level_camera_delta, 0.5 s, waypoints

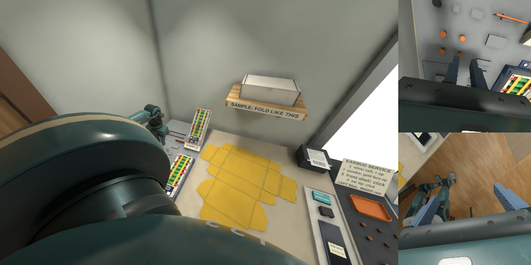R 455 211 -199, 0 100 0, 68 0 -73, 110. L -220 551 542, 1 100 0, 93 -1 -37, 22. Base. Head 47 41. Camera 611, 0 66 75, 100 0 0

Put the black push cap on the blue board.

R500500500 L470514592501500500500 B500500500 E500500
